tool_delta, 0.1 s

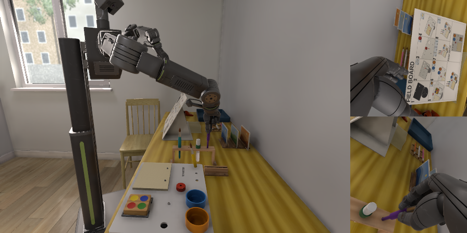R 143 245 708, 1 100 0, 32 0 95, 4, tips 13 30 104, 20 44 105, 5 48 105, -8 33 50, -18 34 45. L -96 -34 1234, -12 88 46, -80 -36 47, 81, tips 13 10 103, 18 -89 104, 3 -90 105, -11 -90 102, -24 -88 86. Base. Camera 406, 0 25 97, 100 0 0

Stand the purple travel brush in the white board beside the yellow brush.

R500497451494497506496t500508498i499497499m500495498r500500499l500500499 L500500500 B500500500
